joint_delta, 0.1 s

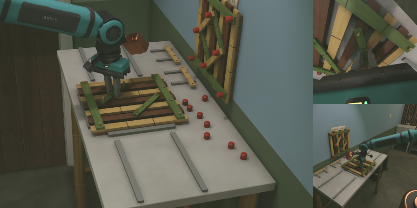R joints 3 14 98 1 61 -30, 802 -40 34, 11 1 -99, -44 90 -4, 17. Camera 56 -1249 853, 52 68 -52, 81 -58 4

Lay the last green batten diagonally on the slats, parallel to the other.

R498500500494501504510
